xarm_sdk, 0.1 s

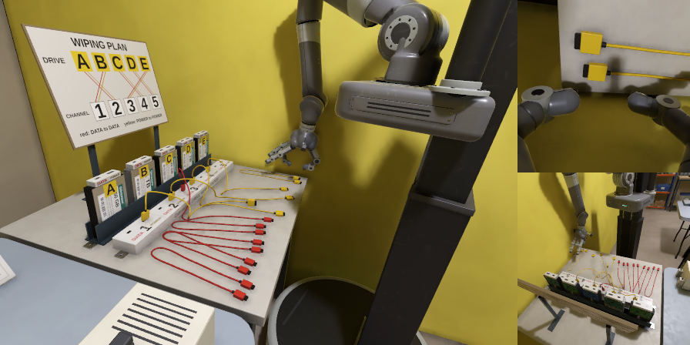R 395 -187 60, 16 -10 -98, 90 41 10, 46, tips 0 -35 158, 30 124 157, 0 34 160, -30 125 157. Base. Camera -53 755 454, 52 -76 -39, -80 -59 8
arm.set_servo_cartesian([395.1, -186.5, 59.7, 174.1, 8.8, 113.7])
arm.set_gripper_position(256)
arm.move_thumb(0.0, -35.5, 157.8)
arm.move_index(30.3, 124.2, 157.5)
arm.move_middle(0.0, 33.6, 160.4)
arm.move_ring(-30.3, 124.5, 156.7)
base.move(0.0, 0.0, 0.0)

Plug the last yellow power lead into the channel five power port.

arm.set_servo_cartesian([394.7, -188.8, 43.6, 174.1, 8.8, 113.2])
arm.set_gripper_position(257)
arm.move_thumb(0.0, -35.3, 157.9)
arm.move_index(30.3, 124.4, 157.5)
arm.move_middle(0.0, 33.7, 160.3)
arm.move_ring(-30.3, 124.5, 156.6)
